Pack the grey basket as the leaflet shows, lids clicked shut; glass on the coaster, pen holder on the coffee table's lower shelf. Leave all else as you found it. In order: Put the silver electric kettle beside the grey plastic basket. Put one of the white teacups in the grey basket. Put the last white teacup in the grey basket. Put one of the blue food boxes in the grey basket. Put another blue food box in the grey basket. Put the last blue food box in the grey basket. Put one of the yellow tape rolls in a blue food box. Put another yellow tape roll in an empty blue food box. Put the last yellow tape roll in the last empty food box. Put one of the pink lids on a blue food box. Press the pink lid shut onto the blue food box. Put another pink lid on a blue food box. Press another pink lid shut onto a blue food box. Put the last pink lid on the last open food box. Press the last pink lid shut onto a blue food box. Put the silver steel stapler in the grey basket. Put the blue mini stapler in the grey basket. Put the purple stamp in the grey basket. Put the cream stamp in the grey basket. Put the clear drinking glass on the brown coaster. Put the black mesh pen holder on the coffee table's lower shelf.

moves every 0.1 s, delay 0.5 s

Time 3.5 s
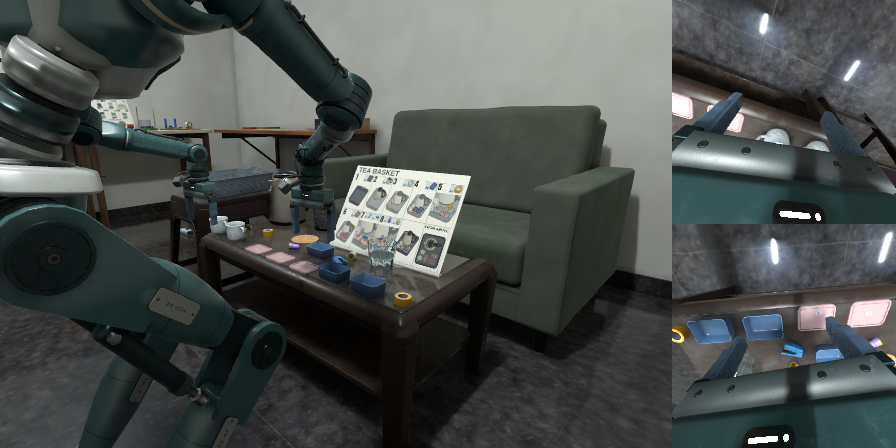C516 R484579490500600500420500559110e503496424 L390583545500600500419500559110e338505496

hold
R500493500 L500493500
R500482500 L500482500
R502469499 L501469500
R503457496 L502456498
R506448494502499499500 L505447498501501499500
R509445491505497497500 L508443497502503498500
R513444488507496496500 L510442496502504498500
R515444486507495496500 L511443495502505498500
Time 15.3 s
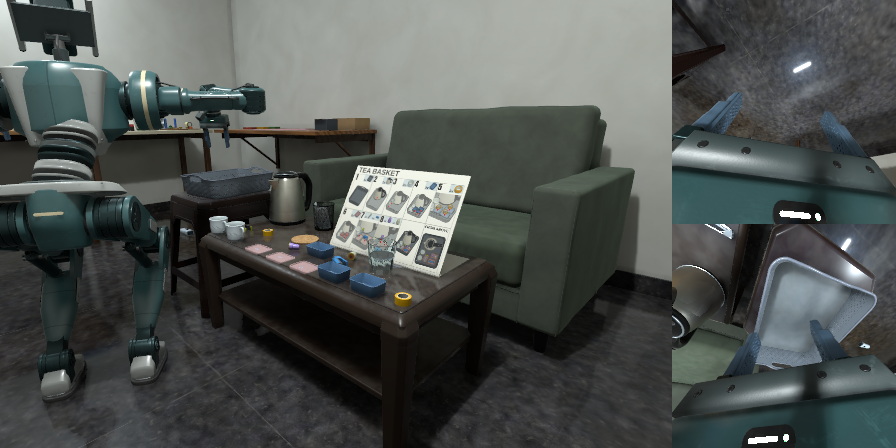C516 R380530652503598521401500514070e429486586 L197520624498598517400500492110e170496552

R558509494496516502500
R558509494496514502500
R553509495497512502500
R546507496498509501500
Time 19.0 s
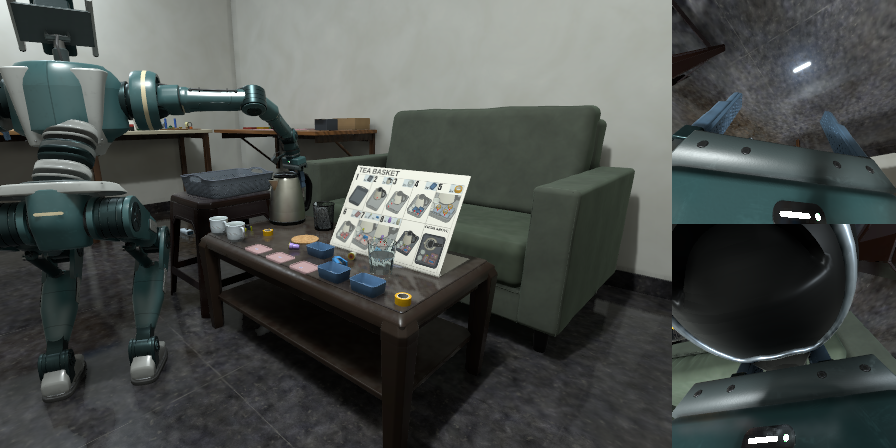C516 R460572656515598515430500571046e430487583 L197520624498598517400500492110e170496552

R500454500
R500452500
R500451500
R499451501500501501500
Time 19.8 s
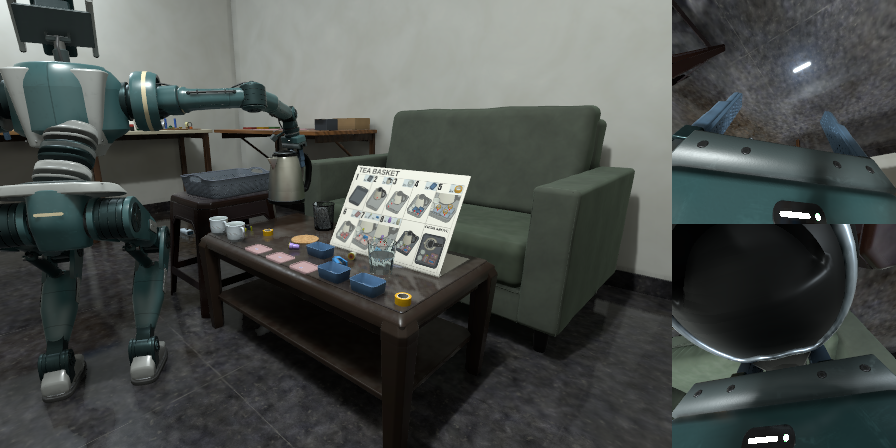C516 R460548656515598515430500571046e431484576 L197520624498598517400500492110e170497552

R465480523500522500500
R464486522500523501500
R464490522500523501500e489504532
R465491521500523501500e487502532
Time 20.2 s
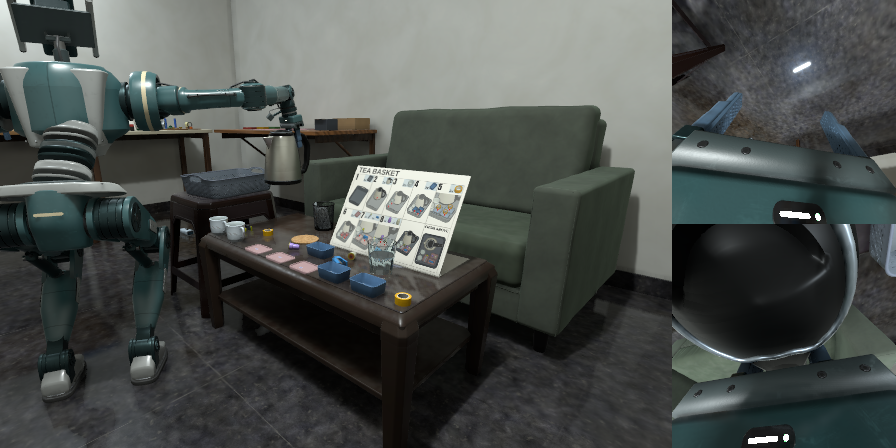C516 R457528658517598513439500579046e431484577 L197520624498598517400500492110e170497552

R465492521500523502500e485500533 Le499498499
R465493520500523502500
R465491521500523502500
R464492521500523502500
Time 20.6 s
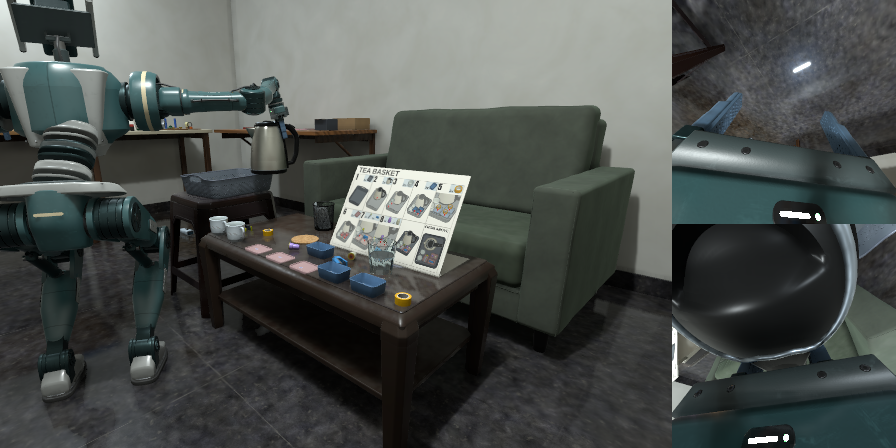C516 R442521667521598507469500595046e428486590 L197520624498598517400500492110e170497552

R463493523500523502500
R461493523500522501500
R460495524500521501500e469490530
R461499524501519501500e470490526 Le500502500
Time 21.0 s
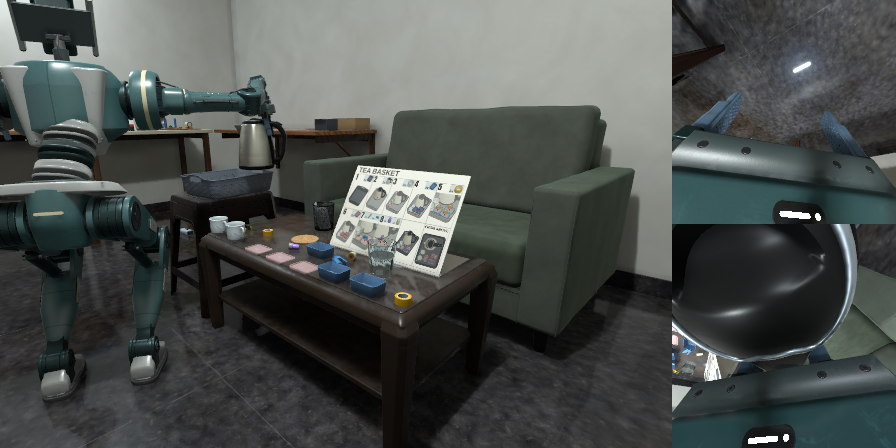C516 R427518677521598499505500600046e421487604 L197520624498598517400500492110e170496552

R466505521501514501500e472496522
R473511516501509502500e479502516
R484513510501504502500
R492512505501501501500
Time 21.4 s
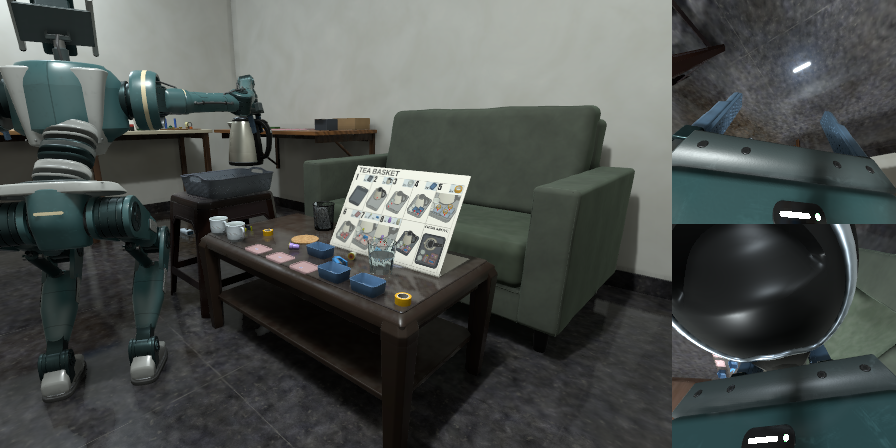C516 R410516687519598491539501592046e410486619 L197520624498598517400500492110e170496552

R497507501
hold
hold
hold
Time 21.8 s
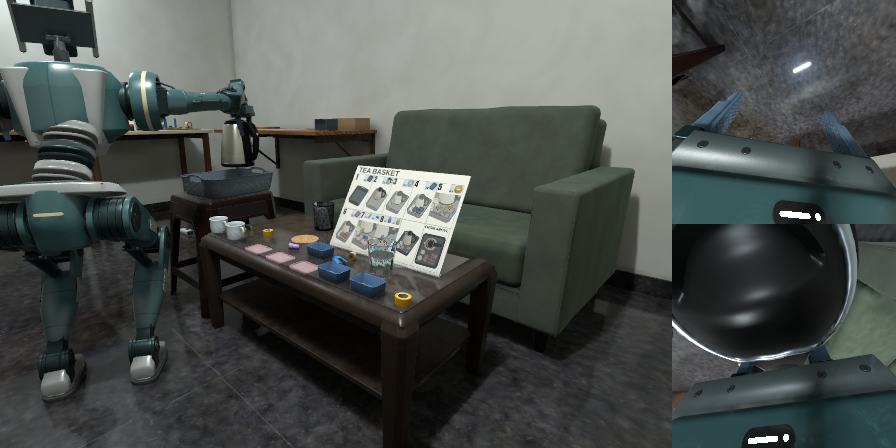C516 R397520695516598488557501582046e397484629 L197520624498598517400500492110e170497552

hold
hold
hold
R500497500
hold
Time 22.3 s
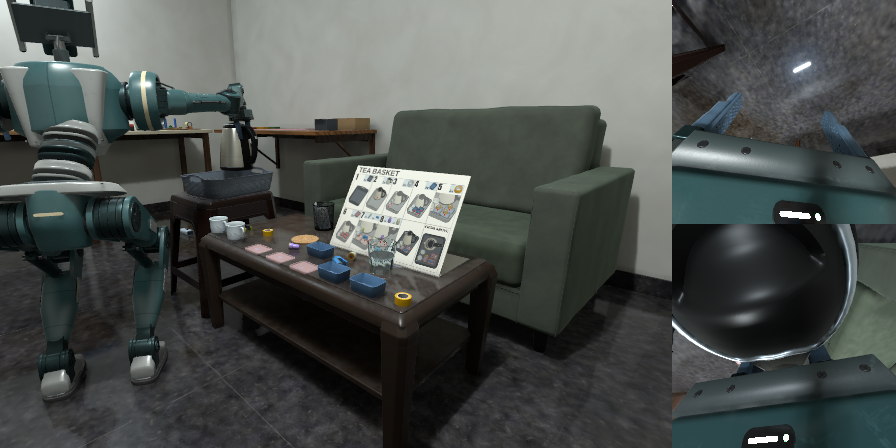C516 R396523696517598488557501582046e396486630 L197520624498598517400500492110e170497552

hold
R499497500
hold
R499502500
R499511500501501501500
R499520500
R499525500501500501500
R499526501
R499527501
R499525500
R499522500
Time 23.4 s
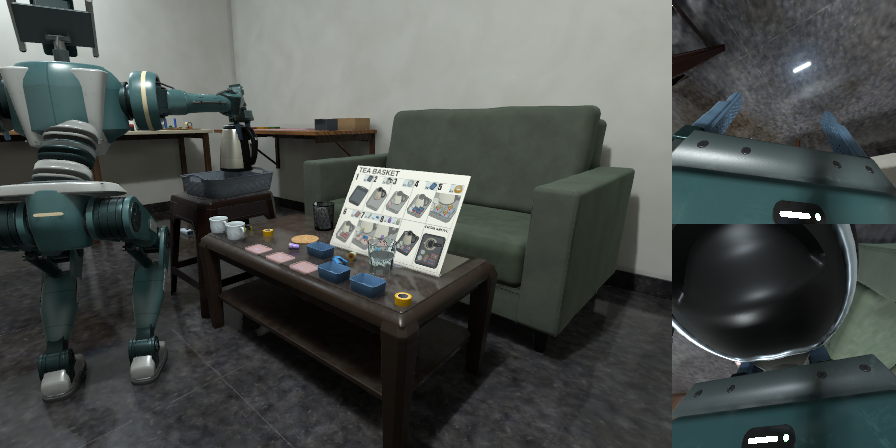C516 R396525696517598488557500582046e397487630 L197520624498598517400500492110e170497552

R499517500
R499511500
R499505500
hold
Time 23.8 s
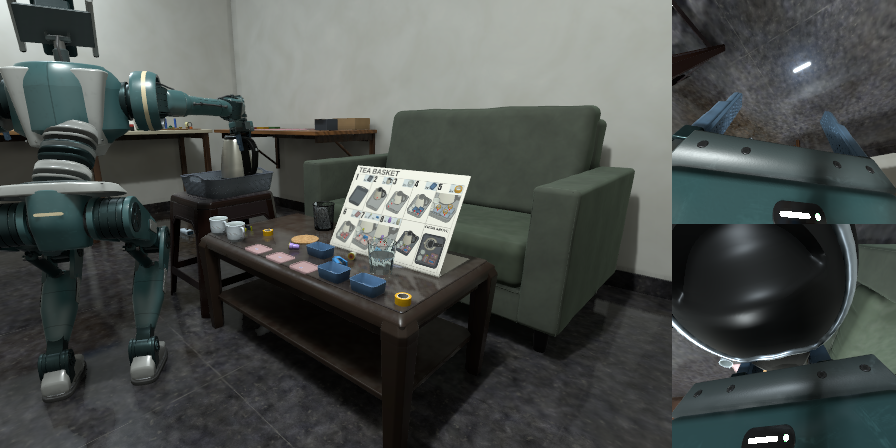C516 R395538696517598488557500582046e398492629 L197520624498598517400500492110e170497552

R500503500500500500524
R500503500
R500502500
hold
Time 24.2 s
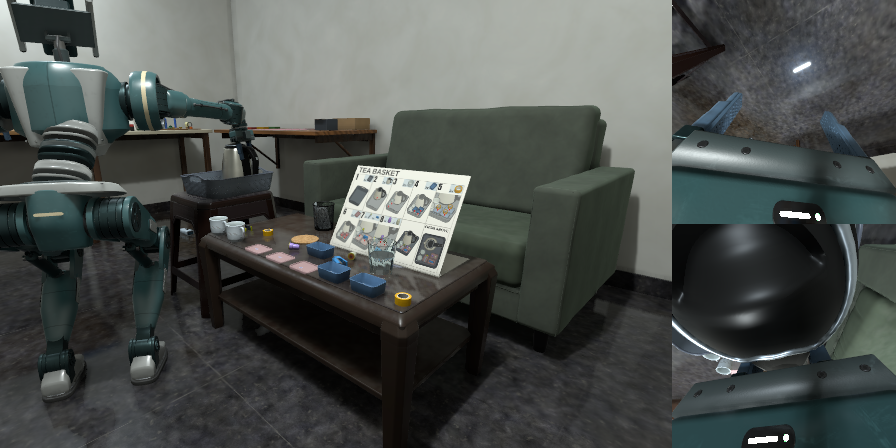C516 R395547696517598488557500582046e398496628 L197520624498598517400500492110e170497552

hold
hold
hold
hold
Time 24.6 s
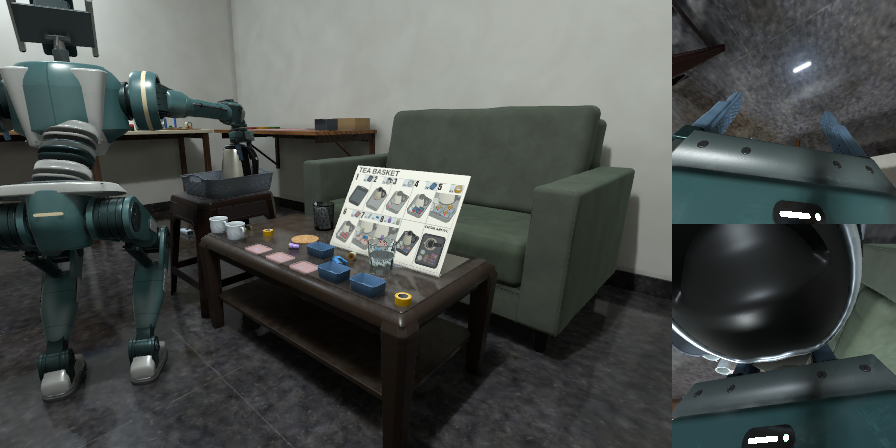C516 R395547696517598488557500582057e398496629 L197520624498598517400500492110e170497552

hold
hold
R500501500
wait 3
R498489501 L507507500500497500470
R496478503 L517516500499493500500
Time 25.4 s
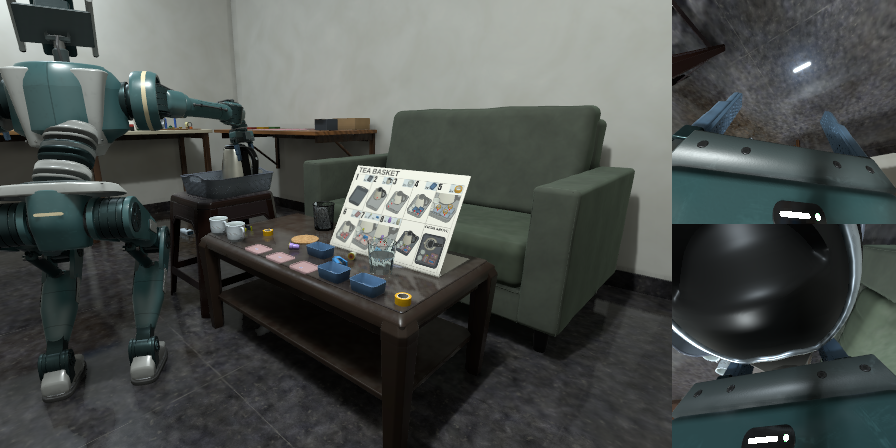C516 R395547696517598488557500582070e398496628 L197520624498598517400500492110e170497552

R495472504 L527526500498487499500
R496471503 L534533501497482499500
R496469501 L540538501496476499500e510511522
R493468498 L543541500496471498500e513511525
R484467487501500500500 L544542500496468497500e516520525
